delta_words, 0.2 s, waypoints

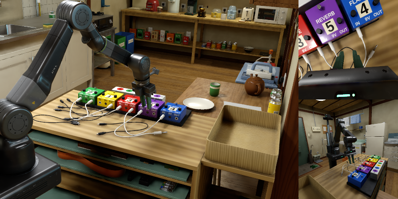R 18 613 1468, 18 97 19, 74 0 -67, 25. Base. Camera 720, 2 37 93, 100 -5 0

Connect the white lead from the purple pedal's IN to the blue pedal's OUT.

R right 29 down 5 near 48 cw 16 open 3 B500500500
